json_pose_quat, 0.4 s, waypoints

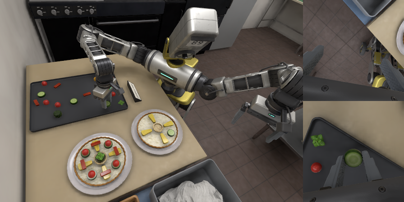R 410 -150 60, 0 0 -100, 98 21 0, 33. L 292 412 235, 0 0 -100, 0 -100 0, 110. Base. Camera 772 235 675, -61 -27 -74, -54 83 14
{"right": {"position": [0.410, -0.150, 0.060], "rotation": [0.000, 0.628, 0.778, 0.002], "gripper": 0.033}, "left": {"position": [0.292, 0.412, 0.235], "rotation": [0.001, -1.000, -0.001, -0.001], "gripper": 0.110}, "base": [0.000, 0.000, 0.000]}

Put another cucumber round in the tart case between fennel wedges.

{"right": {"position": [0.378, 0.009, 0.068], "rotation": [0.001, 0.628, 0.778, 0.001]}, "left": {"position": [0.292, 0.413, 0.235]}}
